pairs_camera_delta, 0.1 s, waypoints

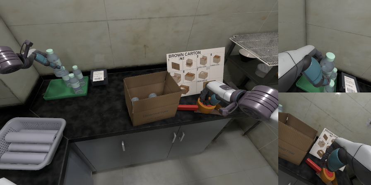R 318 40 652, -4 48 88, -16 -87 47, 0, tips 20 51 152, 31 65 155, 6 65 154. L -479 -164 758, 45 18 88, 69 55 -47, 49, tips 21 -22 153, 30 -92 155, 5 -91 154. Base. Head 20 46. Camera 703, 0 -70 -72

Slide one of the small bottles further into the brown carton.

R: position x=+0 y=+0 z=+0 rotation rx=+0.0 ry=+0.1 rz=+0.2 thumb thumb_x=+1 thumb_y=+2 thumb_z=-1 index index_x=-1 index_y=-3 index_z=-1 | L: position x=+23 y=+3 z=-17 rotation rx=+0.2 ry=+2.4 rz=+5.2 grip=-14 thumb thumb_x=+3 thumb_y=-15 thumb_z=-2 index index_x=+0 index_y=+10 index_z=-2 middle middle_x=+0 middle_y=+5 middle_z=-1 | base forward=+0 left=+0 turn_left=+0.0 | head pan=-0.3 tilt=+0.0
